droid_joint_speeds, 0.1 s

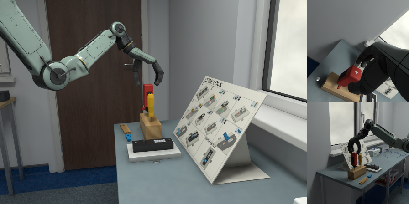R joints -20 25 99 -26 -93 32, 688 141 235, 3 -4 -100, 93 -36 4, 64, tips 20 14 148, 28 98 150, 5 98 150, -16 98 146. Torso joints 720. Base. Camera 193 -800 398, 47 85 -24, 87 -49 -1

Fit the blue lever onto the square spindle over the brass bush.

[-0.01, -0.04, 0.35, -0.02, -0.28, -0.13, 0.44, 0.000, 0.000, 0.000, 0.000, 0.000, 0.000, 0.000, 0.000, 0.000, 0.000, 0.000, 0.000, 0.000, 0.000, 0.000, 0.00]
